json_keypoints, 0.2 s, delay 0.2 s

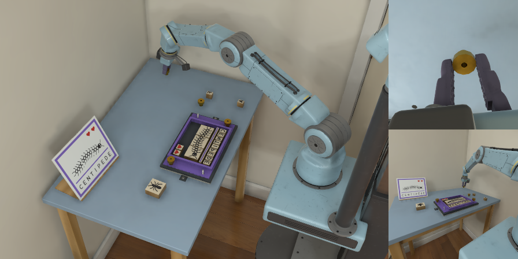R 751 -253 66, 19 -1 -98, -1 -100 0, 25. Base. Camera 35 1140 1331, 27 -64 -72, -92 -39 0
{"arm": {"points": [727.7, -252.4, 184.1, 750.8, -230.5, 66.2, 750.2, -275.8, 66.3]}, "base": [0.0, 0.0, 0.000]}

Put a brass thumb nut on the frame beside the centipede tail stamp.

{"arm": {"points": [661.8, -209.4, 203.9, 677.3, -193.5, 85.5, 684.2, -212.3, 85.6]}}
